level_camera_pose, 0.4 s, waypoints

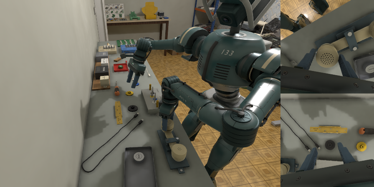R -53 453 829, -32 94 -14, -41 0 91, 58. L 123 554 620, 1 100 -1, -50 0 -86, 65. Base. Camera 629, -1 53 85, 100 1 0
R487613457468594486459500591058 L531638405501600499450500414065 B500500500

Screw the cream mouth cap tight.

L531638405501600499538499408065 B501500500
